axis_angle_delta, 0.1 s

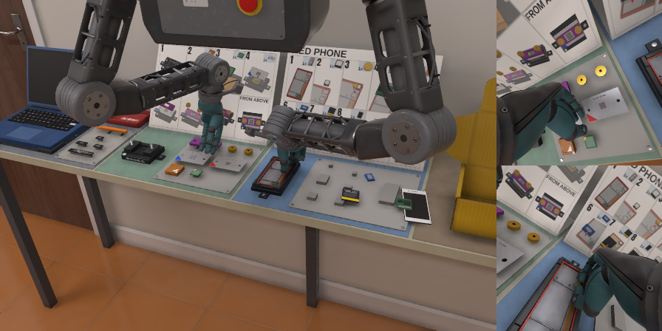R 181 -26 9, 2 7 -100, 100 -4 1, 1, tips 18 35 106, 19 56 107, 7 45 62, -10 42 56. L 154 193 54, -64 0 -77, -75 -24 62, 15, tips 15 -32 124, 21 -62 126, 4 -62 125, -12 -63 122. Camera -881 -403 743, 77 36 -54, 38 -92 -7

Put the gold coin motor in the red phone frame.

right position: -0.1 -0.1 0.0; rotation: -0.12 0.99 0.12 0.2; gripper: 0.0; thumb: 0.0 -0.1 0.0; index: 0.0 -0.1 0.0; middle: 0.0 0.0 0.0; ring: 0.0 0.0 0.0
left position: 0.0 0.0 0.0; thumb: 0.0 0.1 0.0; index: 0.0 0.0 -0.1; middle: 0.0 0.0 0.0; ring: 0.0 0.0 0.0
